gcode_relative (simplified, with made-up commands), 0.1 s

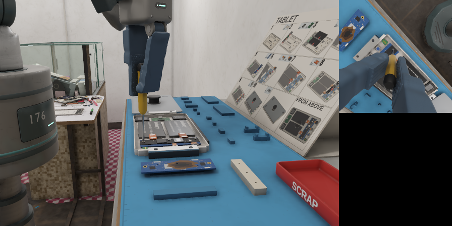R 526 -205 122, 0 -1 -100, -77 64 0, 12. Base. Camera 675 -642 203, -21 94 -26, 98 22 0

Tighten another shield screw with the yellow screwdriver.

G91 G1 X0.5 Y0.6 Z-0.1 A0.0 B-0.1 C-8.4 S3.3
